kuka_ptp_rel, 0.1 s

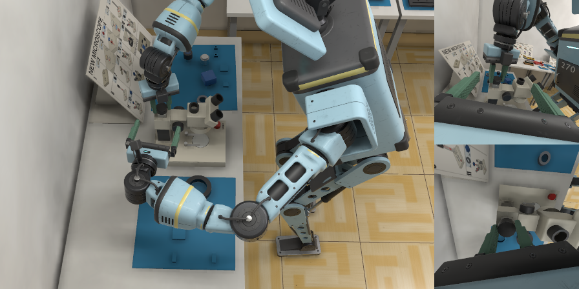R joints 140 -8 -125 66 -50 69 130, 545 53 220, 1 0 -100, -95 -32 0, 35. L joints 90 48 -64 76 -23 77 -87, 542 183 291, -18 -98 -9, -98 18 0, 110. Torso joints 410. Base. Camera 370 1084 1585, 0 -55 -84, -100 -1 1

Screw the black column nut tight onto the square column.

R: PTP_REL {A1 0.74, A2 -0.71, A3 -1.55, A4 -0.24, A5 2.10, A6 -0.58, A7 10.95}
R: GRIP(29.2)
